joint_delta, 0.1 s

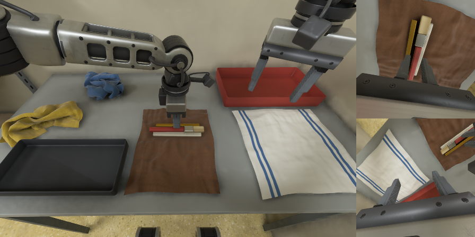R joints 124 53 -106 114 -66 91 -96, 377 -203 215, -1 3 -100, 41 91 3, 74. L joints 97 13 -105 92 -83 76 -13, 426 3 59, 0 0 -100, -100 0 0, 25. Torso joints 347. Base. Head 0 49. Camera 118 0 417, 66 0 -75, 0 -100 0

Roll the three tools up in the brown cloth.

R494479473479490466571497 L506508505498507507493502 B500500500 E500501
